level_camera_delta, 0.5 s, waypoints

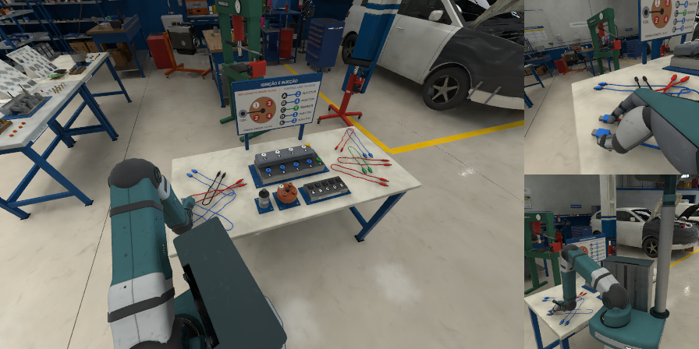R -411 793 536, -68 64 35, 46 0 89, 15, tips 15 26 125, 15 67 126, 6 44 74. Base. Head -124 47. Camera 1625, 0 73 69, 100 0 0

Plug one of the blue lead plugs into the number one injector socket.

R493521506500499499499t500500500i500500500m500500500 B500500500
